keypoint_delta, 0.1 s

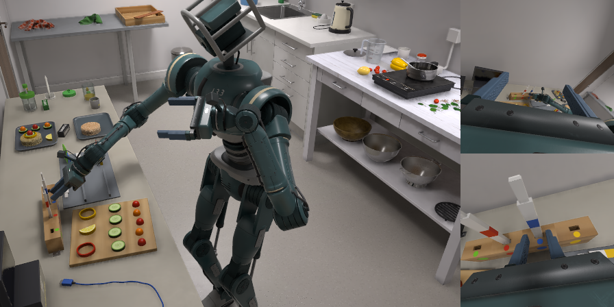R -639 909 1226, -72 62 -31, -40 0 92, 34. L -159 473 971, -99 7 16, 13 -32 94, 110. Base. Camera 1804, 0 51 86, 100 0 0

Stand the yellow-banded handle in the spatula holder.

R508493513510507499505504497 L500500500 B500500500
